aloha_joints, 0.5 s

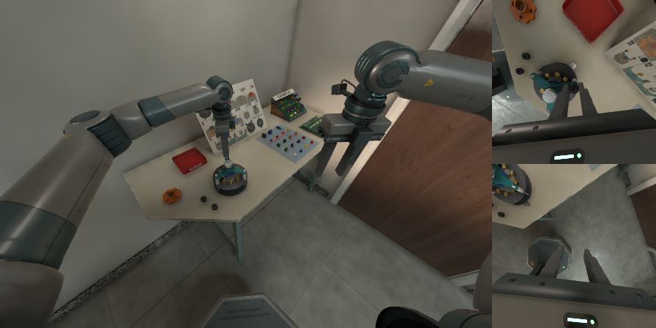R joints 106 56 -84 131 -71 98 -104, 439 -264 1008, 0 0 -100, 0 -100 0, 50. L joints 87 16 -83 78 86 -96 152, 681 43 890, 0 0 -100, 100 1 0, 23. Torso joints 620. Base. Camera 138 -7 1348, 71 -5 -70, -7 -100 0
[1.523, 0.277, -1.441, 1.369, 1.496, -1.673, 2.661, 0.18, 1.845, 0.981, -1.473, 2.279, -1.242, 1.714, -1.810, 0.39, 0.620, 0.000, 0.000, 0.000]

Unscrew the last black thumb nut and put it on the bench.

[1.502, 0.480, -1.451, 1.551, 1.507, -1.655, 2.498, 0.00, 1.847, 0.980, -1.471, 2.277, -1.239, 1.716, -1.811, 0.39, 0.618, 0.000, 0.000, 0.000]
